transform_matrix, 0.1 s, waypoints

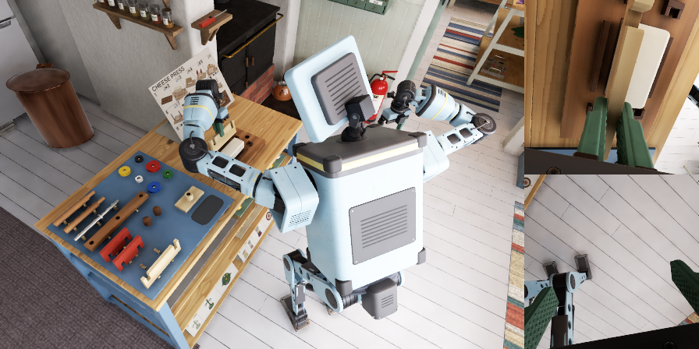R 326 -380 939, 1 -1 -100, 1 -100 1, 110. L 554 328 939, -21 -12 -97, -76 -60 24, 11. Base. Camera -462 587 1892, 59 -27 -76, -37 -93 4
right matrix: 1.000 0.009 0.008 0.326 0.009 -1.000 -0.006 -0.380 0.008 0.007 -1.000 0.939; gripper: 0.110
left matrix: 0.613 -0.762 -0.209 0.554 -0.790 -0.601 -0.124 0.328 -0.031 0.241 -0.970 0.939; gripper: 0.011
base: 0.000 0.000 0.000

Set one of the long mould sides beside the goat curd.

right matrix: 1.000 0.000 0.000 0.326 0.000 -1.000 0.000 -0.380 0.000 0.000 -1.000 0.939
left matrix: 0.612 -0.763 -0.205 0.559 -0.790 -0.600 -0.125 0.322 -0.028 0.239 -0.971 0.915; gripper: 0.000
